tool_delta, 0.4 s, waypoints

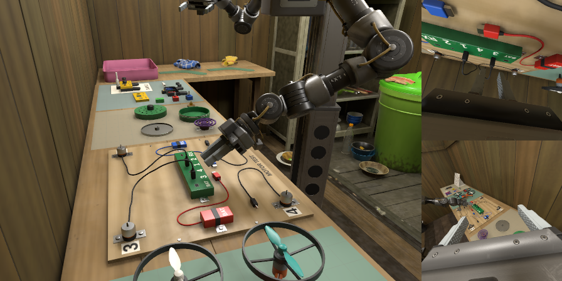R -75 9 1395, -31 25 -92, -95 -7 30, 110. L -10 367 694, -78 57 -25, 30 0 -95, 27. Base. Camera 449, 0 41 91, 100 0 0

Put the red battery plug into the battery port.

R500500500 L487500477500500500500 B500500500
